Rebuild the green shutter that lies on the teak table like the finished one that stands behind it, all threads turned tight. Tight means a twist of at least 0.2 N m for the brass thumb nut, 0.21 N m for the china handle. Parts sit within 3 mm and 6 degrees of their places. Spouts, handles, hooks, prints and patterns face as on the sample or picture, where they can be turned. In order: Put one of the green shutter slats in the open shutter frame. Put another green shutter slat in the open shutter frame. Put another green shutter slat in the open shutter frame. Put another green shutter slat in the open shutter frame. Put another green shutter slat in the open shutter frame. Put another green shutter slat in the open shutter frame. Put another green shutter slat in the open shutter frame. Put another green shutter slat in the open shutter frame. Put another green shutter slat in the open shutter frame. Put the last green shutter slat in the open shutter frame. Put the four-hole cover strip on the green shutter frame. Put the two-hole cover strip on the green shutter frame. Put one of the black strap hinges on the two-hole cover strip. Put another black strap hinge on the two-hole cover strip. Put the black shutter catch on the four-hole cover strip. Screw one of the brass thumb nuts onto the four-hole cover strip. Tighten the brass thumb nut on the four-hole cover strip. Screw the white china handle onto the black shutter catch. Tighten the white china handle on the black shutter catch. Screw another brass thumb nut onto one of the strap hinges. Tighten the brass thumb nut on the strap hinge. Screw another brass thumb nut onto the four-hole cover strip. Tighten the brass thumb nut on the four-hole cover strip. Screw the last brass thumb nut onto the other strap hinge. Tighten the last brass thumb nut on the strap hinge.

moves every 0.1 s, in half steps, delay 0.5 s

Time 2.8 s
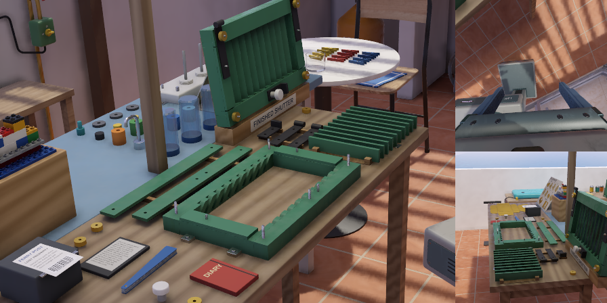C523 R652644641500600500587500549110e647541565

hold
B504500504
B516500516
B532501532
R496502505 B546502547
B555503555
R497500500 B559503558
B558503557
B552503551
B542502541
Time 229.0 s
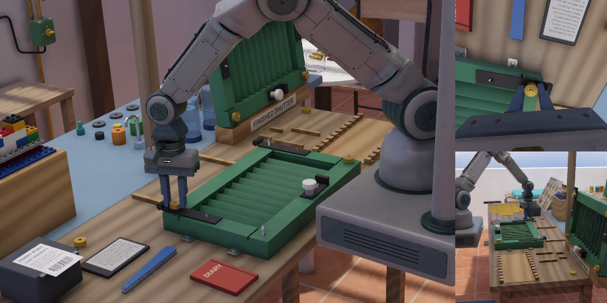C523 R460690620500600500408500539026e521570601

R500500500500624500500
R500500500500626500500e495532453
R500500500500626500500
R500500500500624500500
R500500500500624500500e495534460
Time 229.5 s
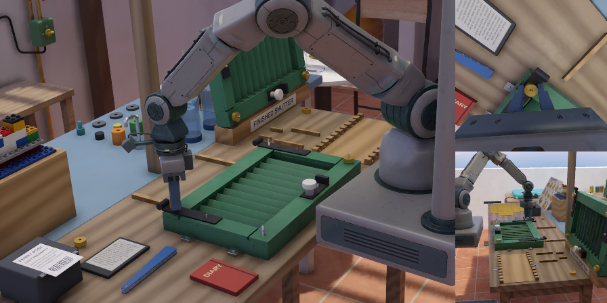C523 R460690620500600500495500600026e520575589

R500500500500626500500
R500500500500626500500
R500500500500626500500e496538466
R501500502500626500500
R501500502500626500500
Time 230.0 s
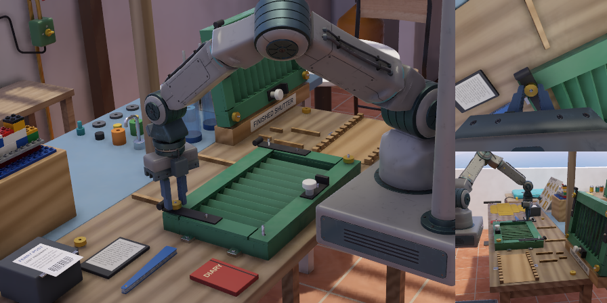C523 R460690620500600500588500548026e519582578

R500500500500616500500e496534475
R500500500500576500500
R502500499499522498510
R502500499499456498505
R501500502500404500500e501476520
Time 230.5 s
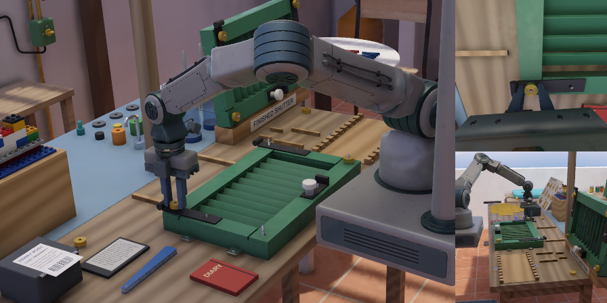C523 R460690620500600500581500441026e518591569

R498500501500378500500
R501500502500374500500
R501500502500374500500e504464529
R500500500500374500500
R500500500500374500500e503468532
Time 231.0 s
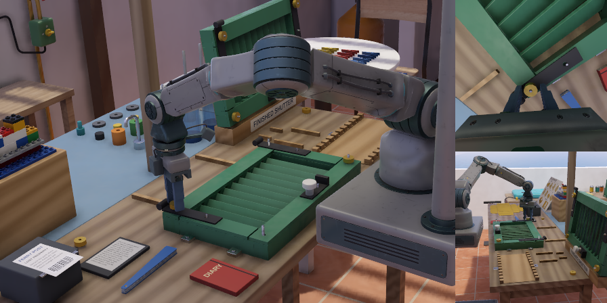C523 R460690620501600500549499413032e518594566

R500498500500374500500
R500498500500376500500
R500500500500376500500e504472541
R501500502500374500500
R502500499500374500500e504476541
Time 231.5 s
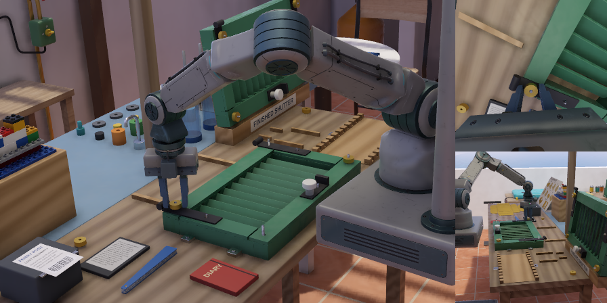C523 R460690620501600501600499505031e518586573

R500498500500376500500
R500500500499376498500
R500500500500374500500e502480546
R500498500500374500500
R502500499500376500500
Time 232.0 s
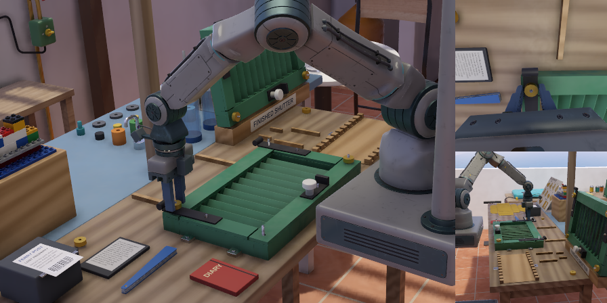C523 R460690620500600501539499592031e520578584

R500500500500376500500e503486544
R501500502500376500500
R500498500500374500500
R498500501500374500500e504492546
R500500500500376500500
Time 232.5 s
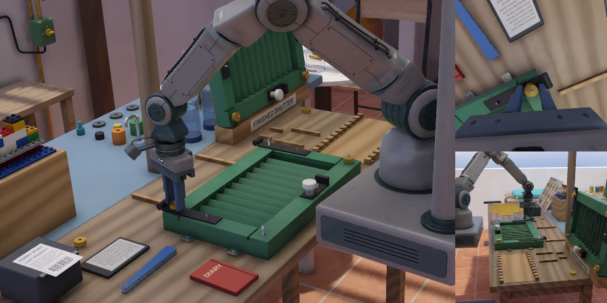C523 R460690620500600500433500575031e521572596

R502500499500376500500
R501498502500384500500e502496542
R501500502500424500500
R499500498
hold
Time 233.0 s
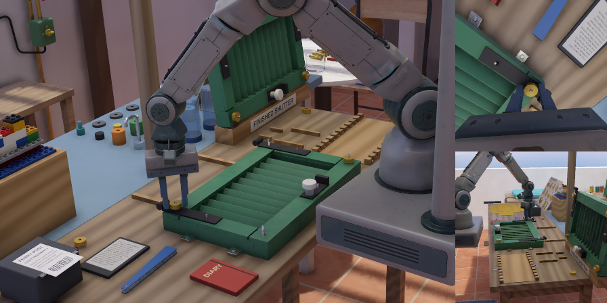C523 R460690620500600500404500472031e521569608

hold
R500500500499550498469
R502500499499600498500e497504463
R500500500500624500500
R500500500500626500500
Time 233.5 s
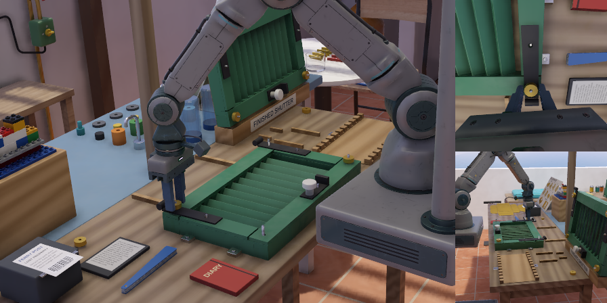C523 R460690620500600500452500412031e522568616

R500500500500626500500e496508450
R500500500500624500500
R500500500502624499500
R500500500502624499500e498514449
R500500500500626500500
